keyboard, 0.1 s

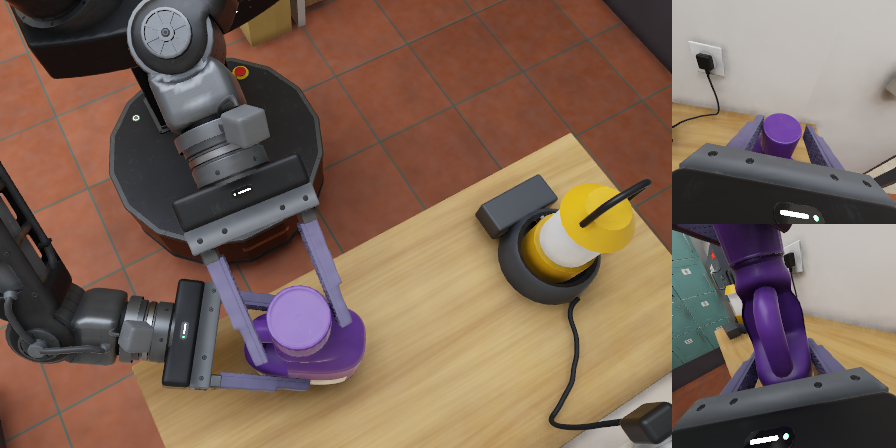R -22 618 94, 97 25 -5, -5 0 -100, 73. L -19 471 85, 38 43 -82, -91 1 -42, 68. Camera 687, 3 93 37, 100 -3 0

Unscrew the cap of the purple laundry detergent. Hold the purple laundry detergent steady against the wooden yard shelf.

R> x10 L> a1 e7
